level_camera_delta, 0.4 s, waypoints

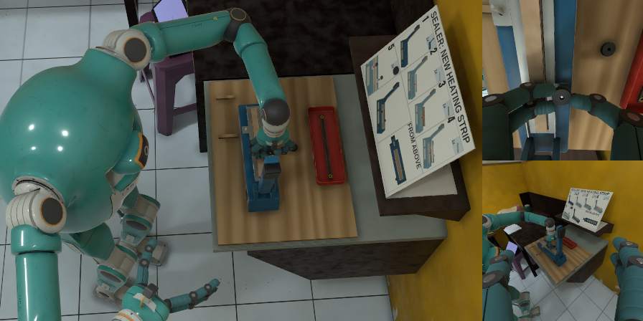R -88 1269 410, 54 30 79, 82 4 -57, 126, tips 0 -75 146, 12 74 147, -12 74 147. L 125 1720 897, 0 100 0, 100 0 6, 16, tips 0 17 129, 12 -16 131, -12 -16 131. Base. Camera 1816, 2 89 45, 100 -2 0

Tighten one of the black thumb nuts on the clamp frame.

R500500500 L501500498499603500485t500494496i500508497m500506497 B500500500
